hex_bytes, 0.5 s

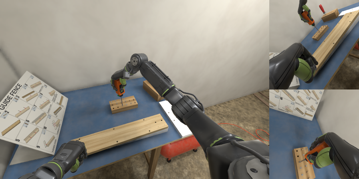R -89 450 565, -4 100 3, -93 -5 36, 20, tips 21 32 123, 24 58 123, -2 76 127, -14 71 120, -29 57 108. L -195 510 217, 5 96 26, -13 26 -96, 0, tips 21 -44 80, 17 -48 124, 6 -44 75, -10 -40 66, -22 -38 59. Base. Camera 1447, 0 63 78, 100 0 0

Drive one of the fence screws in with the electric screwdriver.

7F380775F800800800F3B7E67F68067F97EF7F68067FC7F380080080080D8028007FF7F9805800800800FFF800800800800800800800800800800800800800800800800800800
